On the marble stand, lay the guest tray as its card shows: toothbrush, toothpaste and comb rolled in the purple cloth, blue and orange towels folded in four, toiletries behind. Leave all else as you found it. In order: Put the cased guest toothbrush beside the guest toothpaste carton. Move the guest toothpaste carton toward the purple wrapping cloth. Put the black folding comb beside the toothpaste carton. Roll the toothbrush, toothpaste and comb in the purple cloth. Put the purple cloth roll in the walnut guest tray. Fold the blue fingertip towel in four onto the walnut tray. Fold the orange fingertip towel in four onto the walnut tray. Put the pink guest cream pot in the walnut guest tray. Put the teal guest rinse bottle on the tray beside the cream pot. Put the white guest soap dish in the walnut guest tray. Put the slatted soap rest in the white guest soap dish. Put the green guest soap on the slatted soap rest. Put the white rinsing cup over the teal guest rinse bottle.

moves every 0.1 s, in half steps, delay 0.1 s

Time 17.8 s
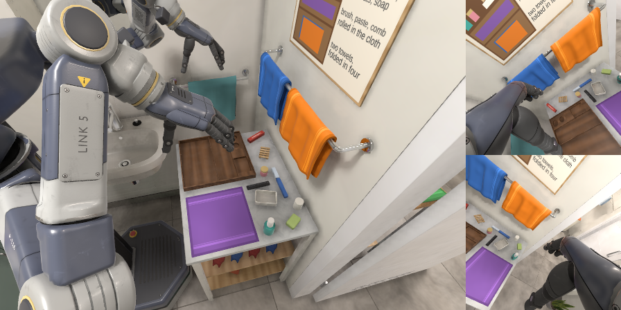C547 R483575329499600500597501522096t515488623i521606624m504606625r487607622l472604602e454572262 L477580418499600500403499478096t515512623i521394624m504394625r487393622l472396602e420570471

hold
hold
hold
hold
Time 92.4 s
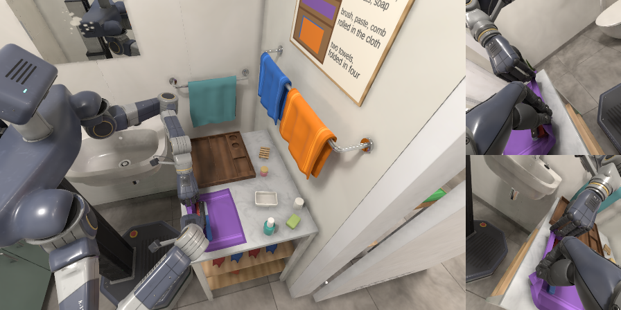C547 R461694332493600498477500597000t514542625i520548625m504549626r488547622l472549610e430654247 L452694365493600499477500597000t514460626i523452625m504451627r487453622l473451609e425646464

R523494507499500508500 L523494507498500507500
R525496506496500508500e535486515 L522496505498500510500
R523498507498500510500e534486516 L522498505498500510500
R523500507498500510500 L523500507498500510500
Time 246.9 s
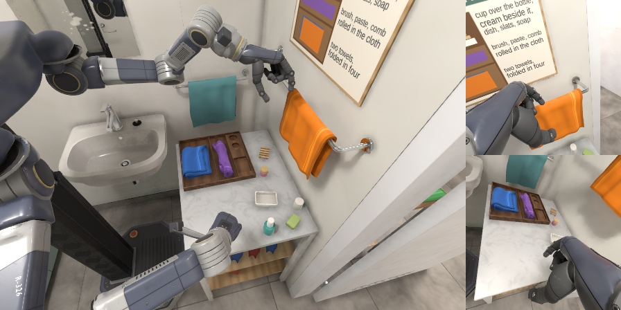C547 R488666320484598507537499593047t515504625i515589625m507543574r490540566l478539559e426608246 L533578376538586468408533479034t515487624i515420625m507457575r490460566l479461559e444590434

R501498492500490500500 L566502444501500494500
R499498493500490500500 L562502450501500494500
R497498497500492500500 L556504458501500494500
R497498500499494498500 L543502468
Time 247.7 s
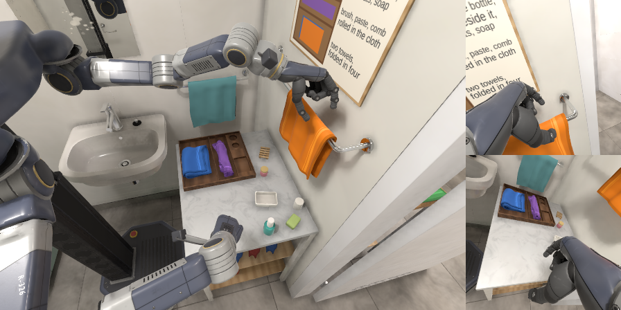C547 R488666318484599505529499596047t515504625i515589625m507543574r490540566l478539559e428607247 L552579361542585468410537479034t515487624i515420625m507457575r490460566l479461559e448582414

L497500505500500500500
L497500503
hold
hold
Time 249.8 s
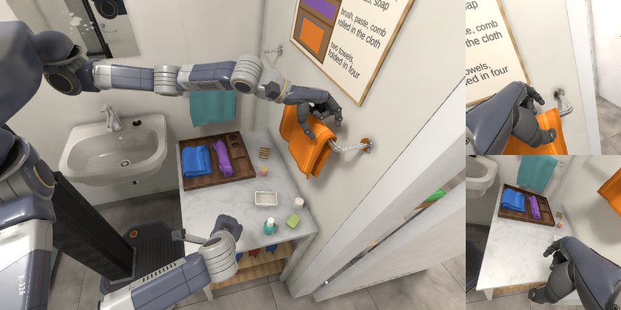C547 R488666318484599505529500596047t515504625i515589625m507543574r490540566l478539559e428608247 L558593357548581467412544480034t515487624i515420625m507457575r490460566l479461559e448589412

L502512499
L497506500499500498500
hold
L497498503
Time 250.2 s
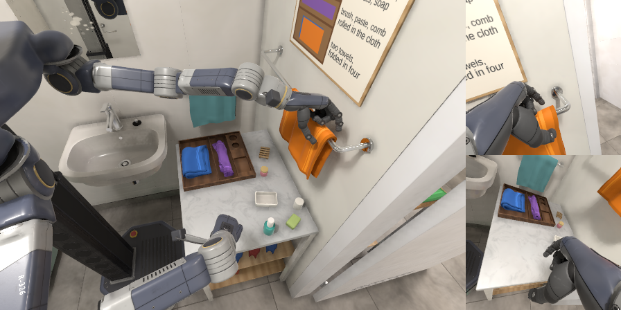C547 R488666318484599505529500596047t515504625i515589625m507543574r490540566l478539559e428608247 L558594356549580466413545480034t515487624i515420625m507457575r490460566l479461559e448590412

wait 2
Lt500495500i500504500
Lt500494500i500505500
Li500505500
Lt500496500i500505500
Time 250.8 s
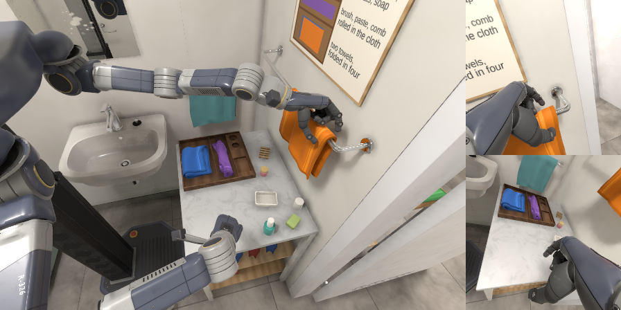C547 R488666318484599505529500596047t515504625i515589625m507543574r490540566l478539559e428608247 L559594356549580466413545480027t515482624i515424625m507457575r490460566l479461559e448590411

Lt500496500i500505500
Li500505500
Lt500496500i500505500
Lt500496500i500505500
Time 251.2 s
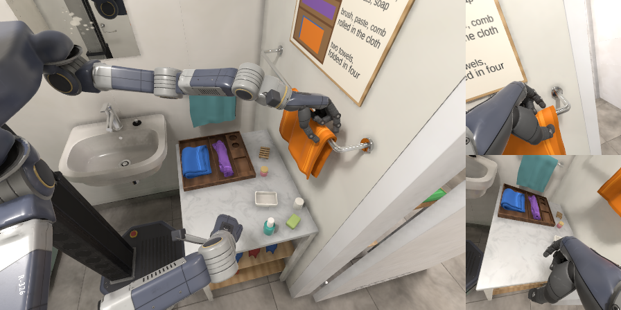C547 R488666318484599505529500596047t515504625i515589625m507543574r490540566l478539559e428608247 L559594356549580466413545480021t515478624i515429625m507457575r490460566l479461559e448590412

Lt500496500i500505500
Lt500496500i500505500
Lt500496500i500505500
Lt500496500i500505500
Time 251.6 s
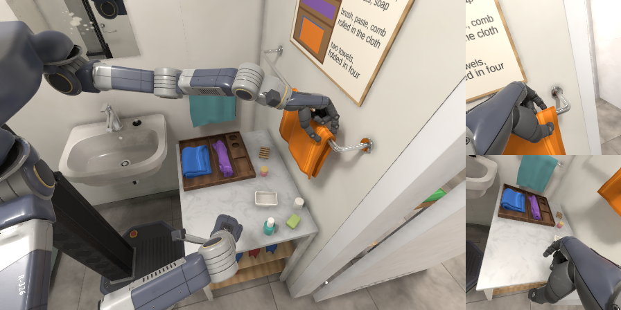C547 R488666318484599505529500596047t515504625i515589625m507543574r490540566l478539559e428608247 L559594356549580466413545480014t515474624i515435626m507457575r490460566l479461559e448590412

Lt499495500i500506500
Lt500495500i501507500
Lt500494499i501508499
Lt500493500i501504499
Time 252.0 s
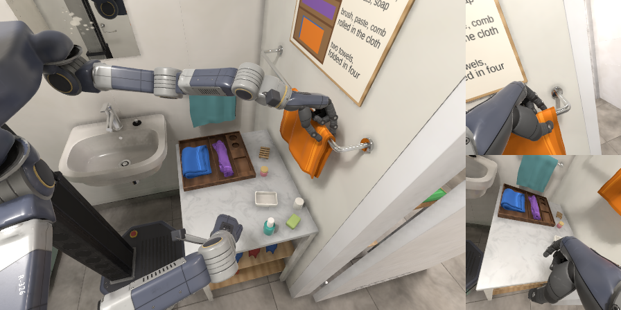C547 R488666318484599505529500596047t515504625i515589625m507543574r490540566l478539559e428608247 L558594357549580466413545480010t515472625i515436627m507457575r490460566l479461559e448590412

L497500503t500496499i501508498
Lt500491498i502512497m500500498r500499499l500500499
Lt500490497i502515496m500500497r500500497l501500497
Lm500500497
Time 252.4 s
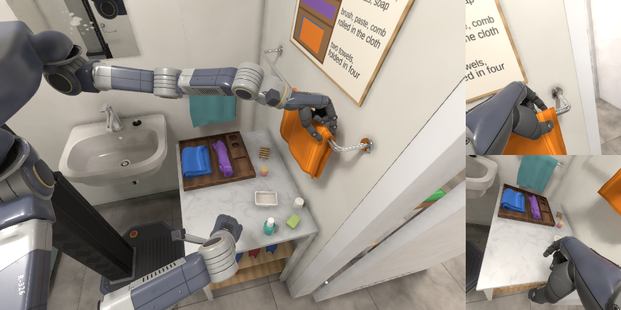C547 R488666318484599505529500596047t515504625i515589625m507543574r490540566l478539559e428608247 L558594357549580466413545480010t515471625i515437627m507456573r490460565l479461558e448590412

Lm500500497r500500497
Lm500500497r500500497l500500498
Lm500500497l500500498
Lm500500497r500500497l500499498
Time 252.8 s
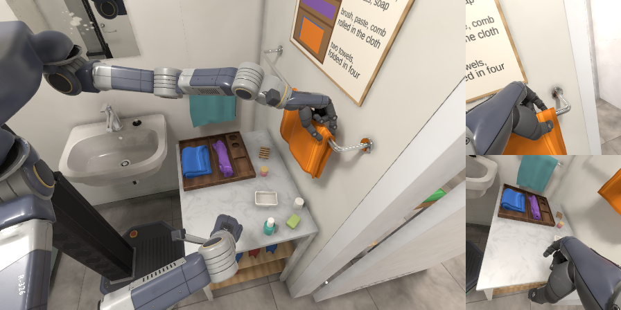C547 R488666318484599505529500596047t515504625i515589625m507543574r490540566l478539559e428608247 L559594357549580466413545480010t515471625i515438627m507456569r490460561l479461555e448590412

Lm500500497l501499498
L496498501m500500497r500499498
L494496502m500500497l500499498
L493494501m500499498
R497498503 L493494501r499499499
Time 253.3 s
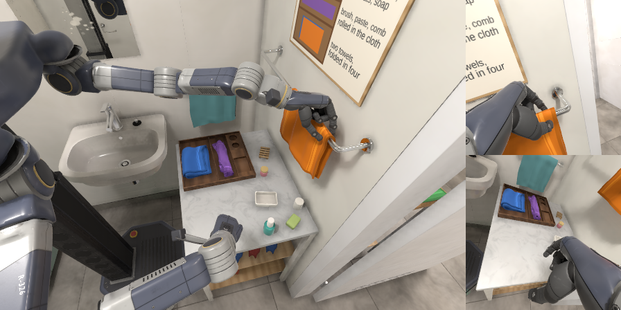C547 R488666318484599505529500596047t515504625i515589625m507543574r490540566l478539559e428608247 L558594357549580466413545480009t515471625i515438627m507456565r491459559l479459553e448590412

R497498503 L493494501
L493496503r499499499
L495498504i501507498r500499499
L497498503
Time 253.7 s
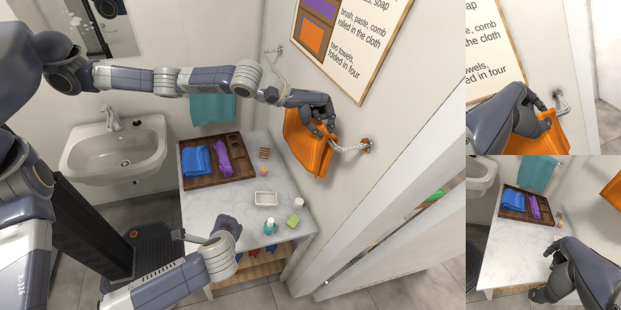C547 R488666318484599505529500596047t515504625i515589625m507543574r490540566l478539559e428608247 L557592356549580466413545480001t516466624i516445625m507455565r490458558l479459552e448589412

L494496502
L493494501t500494498
L493494501
L493492501
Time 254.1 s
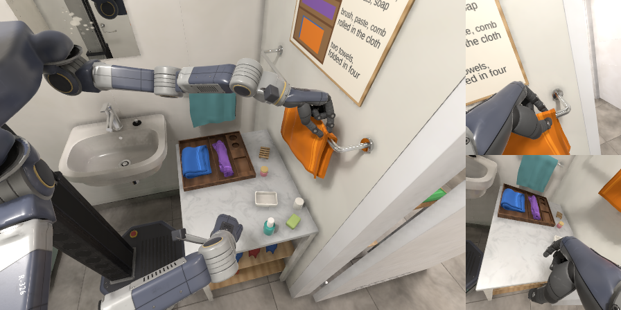C547 R488666318484599505529500596047t515504625i515589625m507543574r490540566l478539559e428608247 L557592356549580466413545480000t516466624i516445625m507455565r490458557l479459552e448589412

L493492501
L493492501i501506498
L494492502
L494492502
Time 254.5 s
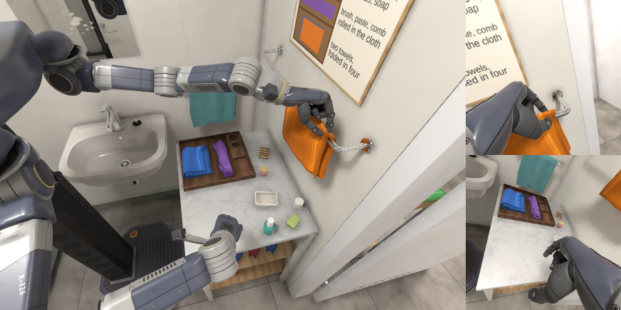C547 R488666318484599505529500596047t515504625i515589625m507543574r490540566l478539559e428608247 L557590356549580466413545480000t516466624i516445625m507455565r490458557l479459552e448589412

L493492501
L493492501
L494492502
L494494502
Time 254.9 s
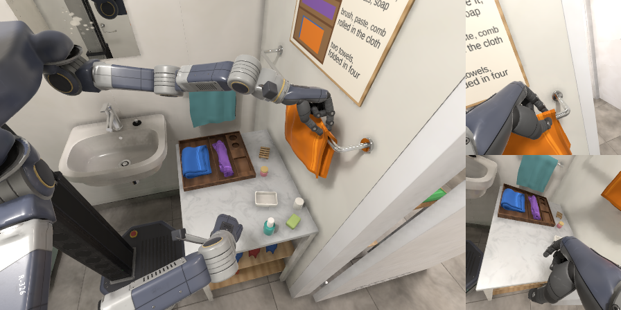C547 R488666318484599505529500596047t515504625i515589625m507543574r490540566l478539559e428608247 L556589356549580466413545480000t516466624i516445625m507455565r490458557l479459552e448588412

L493494501
L493492501
L494492502
L493492501
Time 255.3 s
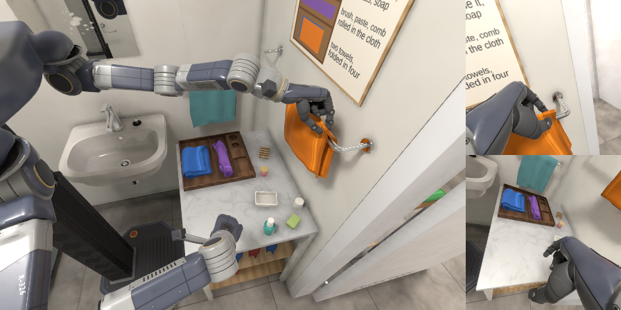C547 R488666318484599505529500596047t515504625i515589625m507543574r490540566l478539559e428608247 L556588356549580466413545480000t516466624i516446625m507455565r490458557l479459552e448588413

L493492501
L494492502
L494494502
L494494502
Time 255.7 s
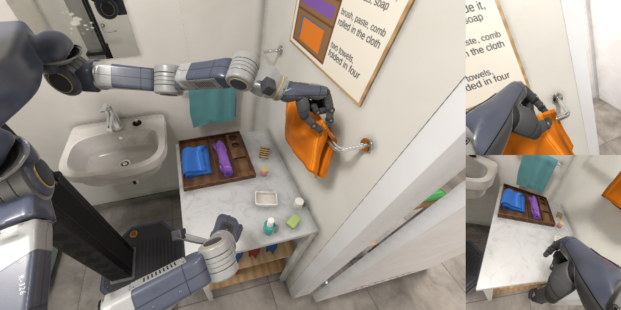C547 R488666318484599505529500596047t515504625i515589625m507543574r490540566l478539559e428608247 L555587356549580466413545480000t516466624i516446625m507455565r490458557l479459552e448588413

L494496502
hold
hold
hold
